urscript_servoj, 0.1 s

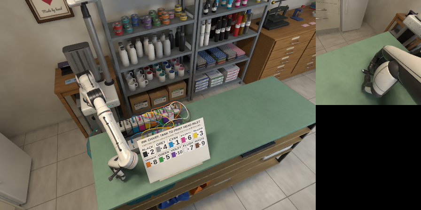R joints -11 71 43 -52 113 132, 727 37 852, 19 -7 -98, -88 -45 -13, 7, tips 25 46 154, 25 88 156, 9 62 105, -14 57 94, -30 56 85. Torso joints 584. Base. Camera 1255 184 1960, -66 20 -73, 36 93 -7
servoj([-0.1834, 1.2328, 0.7560, -0.9102, 1.9782, 2.3080])
rq_move(241)
set_thumb([0.025, 0.046, 0.154])
set_index([0.025, 0.088, 0.156])
set_middle([0.009, 0.062, 0.105])
set_ring([-0.014, 0.057, 0.094])
set_little([-0.030, 0.056, 0.085])
set_torso([0.584])
set_base([0.000, 0.000, 0.0000])

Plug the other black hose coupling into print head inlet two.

servoj([-0.1813, 1.2366, 0.7480, -0.9088, 1.9852, 2.2996])
set_thumb([0.024, 0.047, 0.154])
set_index([0.025, 0.086, 0.156])
set_base([0.000, 0.000, 0.0001])
